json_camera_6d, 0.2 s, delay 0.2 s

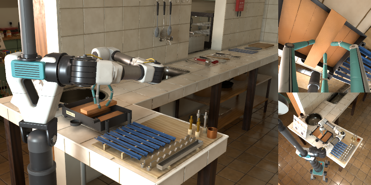R -216 71 1806, -2 95 32, 75 22 -63, 58, tips 0 -45 199, 25 17 199, -25 17 199. Base. Camera 743, 2 -95 -31
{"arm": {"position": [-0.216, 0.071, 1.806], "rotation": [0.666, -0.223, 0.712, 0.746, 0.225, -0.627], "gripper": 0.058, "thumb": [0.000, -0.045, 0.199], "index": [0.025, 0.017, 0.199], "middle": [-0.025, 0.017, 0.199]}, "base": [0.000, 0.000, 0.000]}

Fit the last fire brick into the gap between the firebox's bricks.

{"arm": {"position": [-0.215, 0.101, 1.817], "rotation": [0.672, -0.219, 0.707, 0.740, 0.227, -0.633], "gripper": 0.043, "thumb": [0.000, -0.024, 0.196], "index": [0.027, 0.005, 0.197], "middle": [-0.026, 0.004, 0.197]}, "base": [0.000, 0.000, 0.000]}
